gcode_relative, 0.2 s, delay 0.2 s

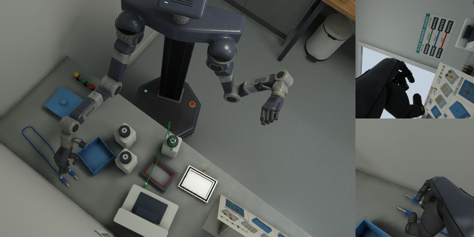R 694 -318 83, 22 31 -92, 91 -41 8, 14, tips 17 26 106, 17 67 107, 6 43 74, -10 40 66, -21 39 59. L 309 498 332, 82 22 -52, -55 55 -63, 14, tips 17 -26 107, 18 -67 108, 6 -43 74, -10 -40 66, -21 -39 60. Base. Camera 888 106 1652, -35 0 -94, -26 96 10

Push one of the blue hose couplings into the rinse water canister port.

T1 G91 G1 X2.7 Y-1.5 Z-16.2 A0.2 B0.7 C-0.6 S14.0
T2 G91 G1 X0.0 Y0.0 Z0.0 A0.0 B0.0 C0.0 S14.0
